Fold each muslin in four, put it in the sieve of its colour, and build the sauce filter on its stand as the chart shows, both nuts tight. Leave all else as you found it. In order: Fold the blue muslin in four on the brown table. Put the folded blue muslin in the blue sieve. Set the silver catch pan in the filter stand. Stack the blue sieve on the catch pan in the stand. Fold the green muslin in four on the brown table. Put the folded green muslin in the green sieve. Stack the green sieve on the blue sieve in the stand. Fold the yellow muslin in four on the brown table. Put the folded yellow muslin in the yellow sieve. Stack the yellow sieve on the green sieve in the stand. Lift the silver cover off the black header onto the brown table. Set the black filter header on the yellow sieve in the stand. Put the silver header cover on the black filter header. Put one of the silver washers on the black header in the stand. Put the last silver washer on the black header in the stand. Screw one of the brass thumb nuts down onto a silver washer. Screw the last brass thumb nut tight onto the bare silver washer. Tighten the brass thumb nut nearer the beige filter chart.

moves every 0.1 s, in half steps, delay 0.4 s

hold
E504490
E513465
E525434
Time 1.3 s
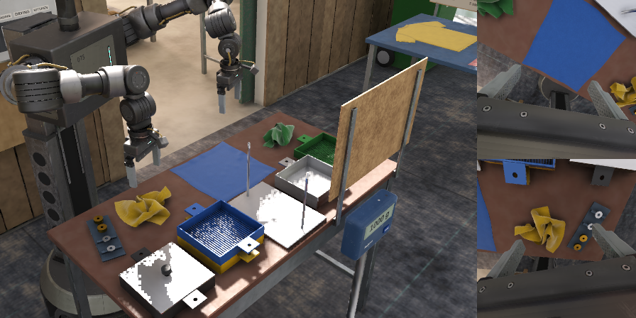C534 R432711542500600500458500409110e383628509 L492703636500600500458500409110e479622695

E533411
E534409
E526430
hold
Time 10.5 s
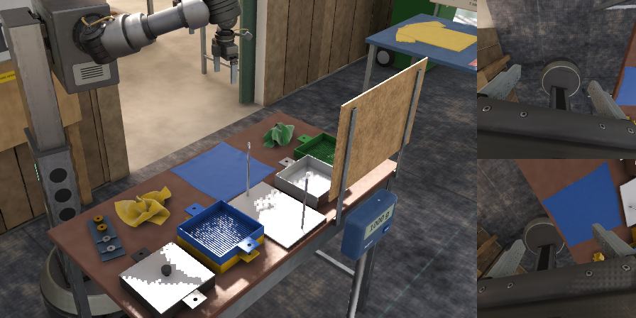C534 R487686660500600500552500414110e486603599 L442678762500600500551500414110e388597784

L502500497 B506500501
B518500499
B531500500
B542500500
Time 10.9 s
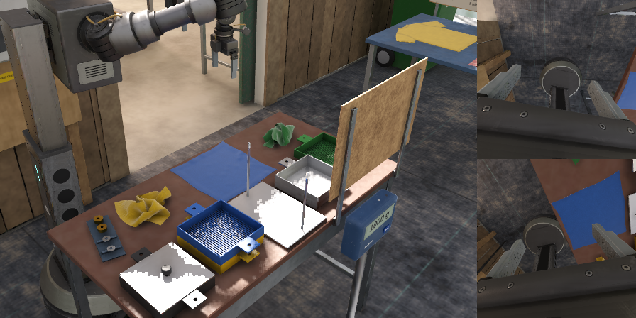C534 R486686669500600500557500418110e490603610 L434678768500600500557500418110e377597786

B551500500
B560500500
B562500500
B564500500
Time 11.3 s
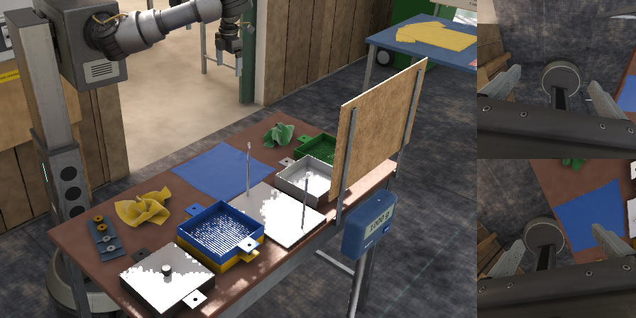C534 R492685673500600500557500418110e496603614 L440677772500600500557500418110e382597790

B561500500
R498498499 B559500500
B551500500
B542500500
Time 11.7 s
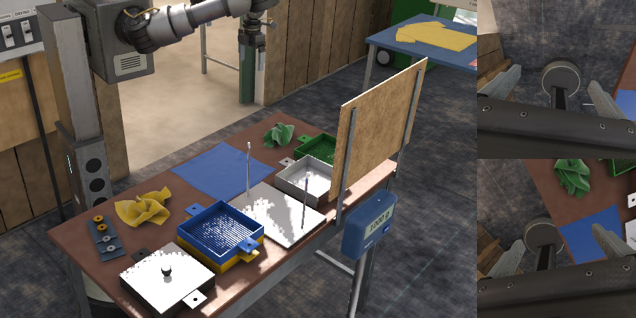C534 R514686688500600500557500418110e515603627 L462678787500600500557500418110e402597804

B529500500
B517500500
B506500498
B500500494
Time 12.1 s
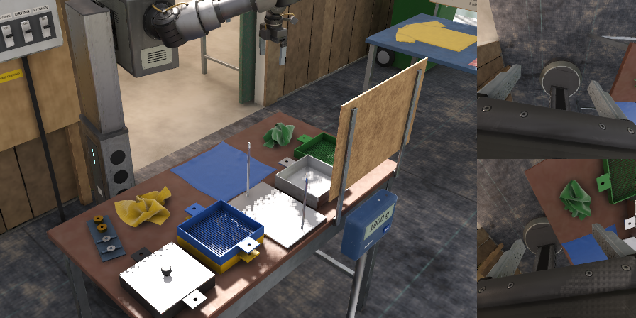C534 R533686702500600500557500418110e535603641 L481679801500600500557500418110e421597817

B499500486
B500500478
L506502499 B500500470
R504502498 B500500462
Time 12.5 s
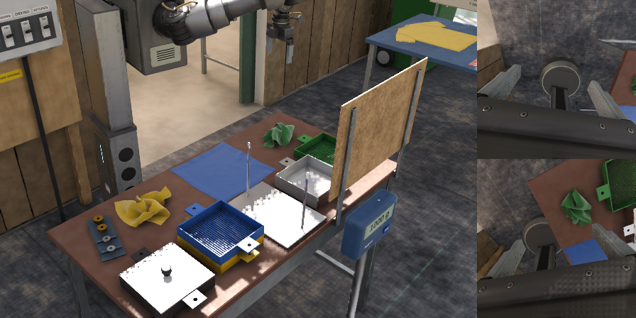C534 R538686704500600500557500418110e541603646 L486678804500600500557500418110e429597822

B500500455
B500500449
L497498496 B500500443
R499500497 B500500437
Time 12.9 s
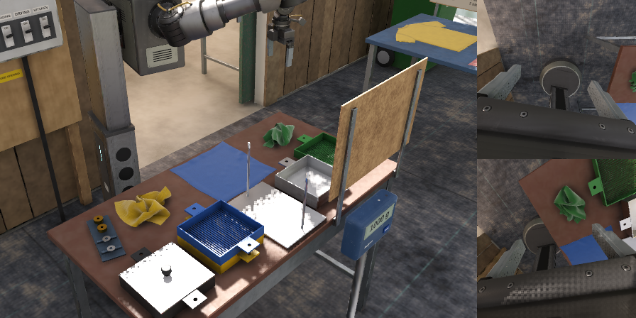C534 R538686695500600500551500414110e539603638 L494678798500600500551500414110e436597820

L503500499 B500500430
B500500425
B500500422
B500500420
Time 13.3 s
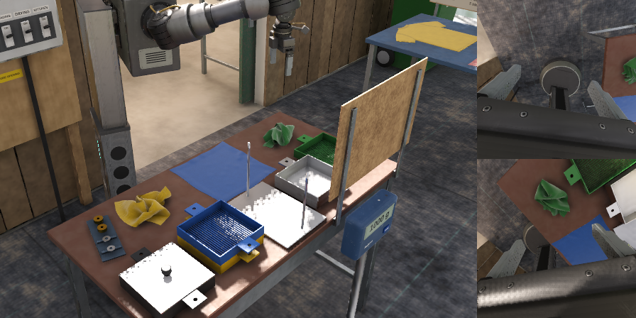C534 R537686674500600500538500407110e530603618 L509678782500600500538500407110e454597814

B500500417
R498498500 B500500414
B500500414
L500500498 B500500412
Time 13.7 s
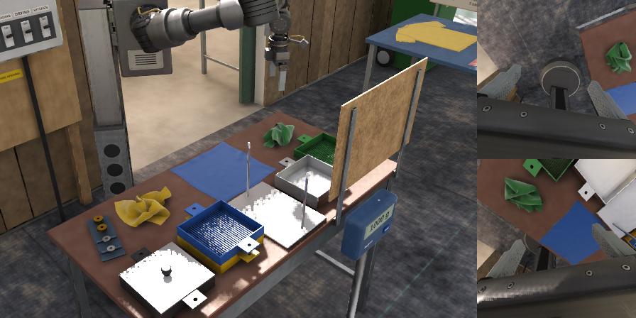C534 R531686644500600500517500401110e512603592 L527678756500600500517500401110e480597799

B500500413
B500500413
B500500414
B500500417
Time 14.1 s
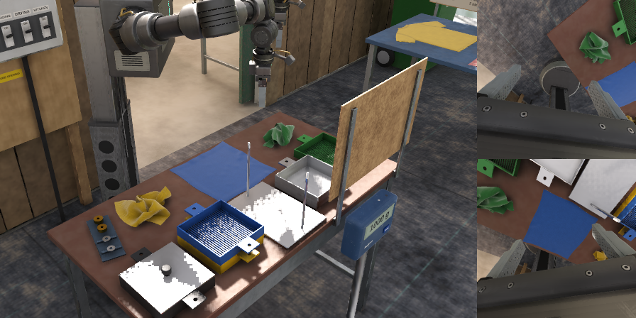C534 R516686613500600500492500400110e485603567 L540678722500600500492500400110e505597776

B500500421
B500500424
L499498503 B500500429
R501500502 B500500433
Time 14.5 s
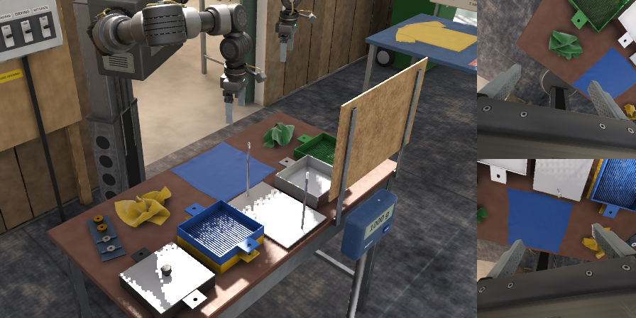C534 R494686586500600500467500405110e452603550 L544678686500600500467500405110e523597747

B500500440
B500500446
B500500453
B500500459
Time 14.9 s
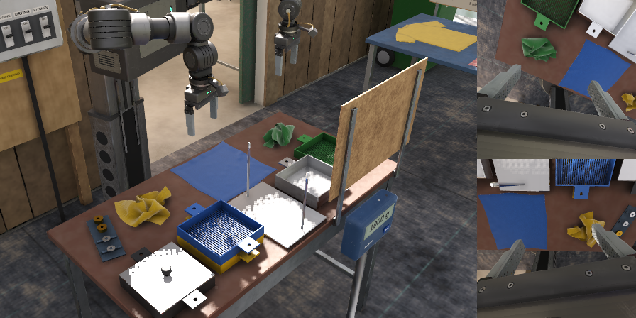C534 R470686568500600500448500415110e421603542 L540678656500600500448500415110e533597719

R503498503 B500500466
L500500503 B500500474
L501500504 B500500482
R501500501 B500500490
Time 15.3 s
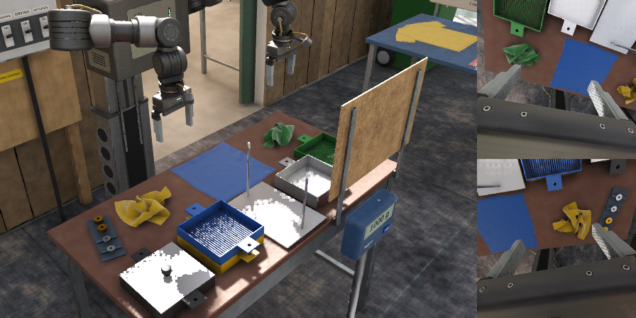C534 R451686559500600500436500424110e397603541 L534678635500600500435500424110e537597697

R504500501
hold
R501500501 L501500501
hold
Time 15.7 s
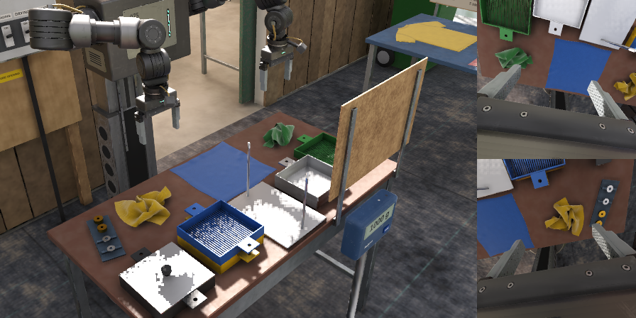C534 R442686556500600500430500428110e385603541 L530678626500600500430500428110e537597686

hold
hold
R504504513500494500497e508490506 L493506507500506500497
R510508527500486500490e517478512 L483512514500514500490e501494510
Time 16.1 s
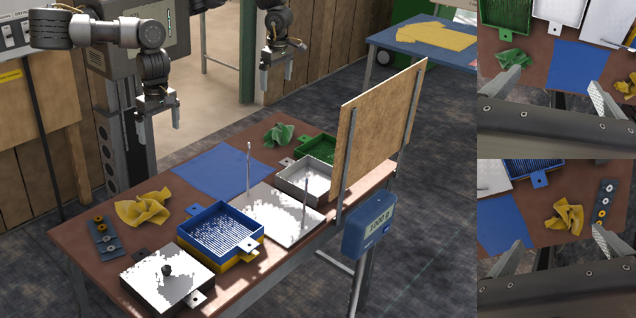C534 R442686556500600500430500428110e385603542 L530678626500600500430500429110e537597685

R515514547500474500500e531468520 L473522524500524500500e500488514
R516516557500468500492e539474520 L467528529500532500486e500484514
R515524564500464500500e545490518 L463536534500536500500e504496513
R516526562500464500493 L463538534500536500493e508506511
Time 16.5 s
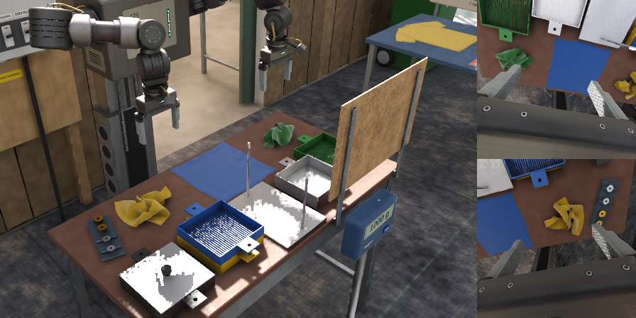C534 R442687558500600500432500427108e385603542 L529679627500600500428500430110e537597686

R516532560500466500500 L463542531500534500500e511516509
R515532558501466499493 L464542529500534500493e510518504
R512536558501464499500 L466544531501536501500e511520503
R511538557500464500493 L464546532501536501494
